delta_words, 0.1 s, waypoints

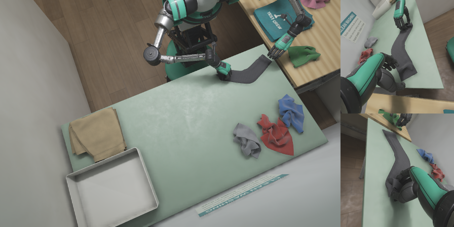R 313 1190 630, 4 100 -1, 99 -4 -16, 27, tips 15 27 124, 21 68 125, 4 71 124, -13 69 121, -28 71 109. L 626 1126 740, -2 100 -1, 70 2 72, 55, tips 15 -12 125, 21 -82 126, 4 -81 125, -12 -82 122, -28 -84 109. Base. Camera 1206, -2 96 29, 100 2 0

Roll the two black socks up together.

R right 2 down 3 tipleft 1 close 4t500500500i500499500m500497500r500498500l500498500 L down 1 near 1 tipleft 1 open 1t500500500i500500500m500500500r500500500l500500500 B500500500
